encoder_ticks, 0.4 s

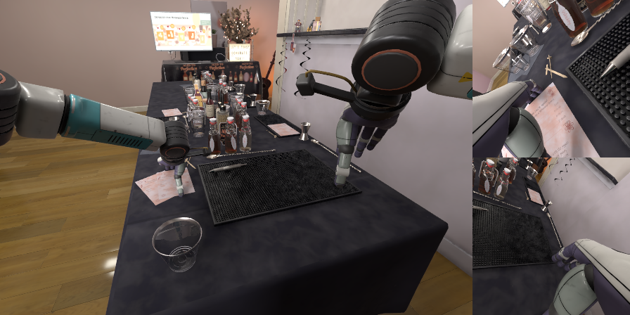R joints 119 24 -87 105 -109 89 -100, 572 14 204, 0 0 -100, 100 0 0, 93, tips 15 -10 122, 21 103 119, 4 105 123, -13 105 119, -28 101 98. L joints -52 123 39 91 63 -60 89, 614 463 -6, -8 5 -100, -69 -72 2, 93, tips 15 36 106, 21 -127 103, 4 -131 105, -12 -128 104, -30 -120 82. Torso joints 210. Camera 183 40 400, 79 39 -48, 44 -90 0
3400,2322,1055,3241,805,3064,915,93,15,-10,122,21,103,119,4,105,123,-13,105,119,-28,101,98,1458,3443,2492,3084,2768,1365,3060,93,15,36,106,21,-127,103,4,-131,105,-12,-128,104,-30,-120,82,210

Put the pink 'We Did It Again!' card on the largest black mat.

3400,2321,1055,3240,805,3064,914,93,15,-10,122,21,103,119,4,105,123,-13,105,119,-28,101,98,1463,3439,2490,3097,2768,1358,3064,93,15,24,116,21,-116,112,4,-119,114,-12,-118,112,-28,-113,90,210
